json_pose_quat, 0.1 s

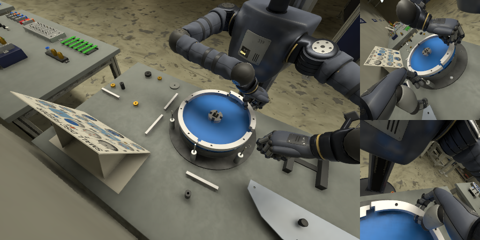R 282 164 119, -1 0 -100, -90 44 1, 14, tips 14 32 124, 24 60 125, 6 61 125, -10 43 56, -22 42 51. L 441 350 173, 0 0 -100, -26 97 0, 32, tips 15 -23 124, 24 -70 125, 6 -70 125, -10 -40 66, -22 -40 59. Base. Camera 812 346 641, -38 -47 -80, -79 61 1
{"right": {"position": [0.282, 0.164, 0.119], "rotation": [0.002, 0.531, -0.848, -0.004], "gripper": 0.014, "thumb": [0.014, 0.032, 0.124], "index": [0.024, 0.060, 0.125], "middle": [0.006, 0.061, 0.125], "ring": [-0.010, 0.043, 0.056], "little": [-0.022, 0.042, 0.051]}, "left": {"position": [0.441, 0.350, 0.173], "rotation": [0.001, 0.130, -0.992, 0.001], "gripper": 0.032, "thumb": [0.015, -0.023, 0.124], "index": [0.024, -0.070, 0.125], "middle": [0.006, -0.070, 0.125], "ring": [-0.010, -0.040, 0.066], "little": [-0.022, -0.040, 0.059]}, "base": [0.000, 0.000, 0.000]}

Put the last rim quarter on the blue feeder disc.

{"right": {"position": [0.283, 0.164, 0.115], "gripper": 0.000, "thumb": [0.017, 0.055, 0.116], "index": [0.022, 0.049, 0.121], "middle": [0.005, 0.049, 0.120], "ring": [-0.010, 0.042, 0.056], "little": [-0.021, 0.041, 0.051]}, "left": {"thumb": [0.015, -0.024, 0.124], "index": [0.024, -0.069, 0.125], "middle": [0.006, -0.070, 0.124]}}
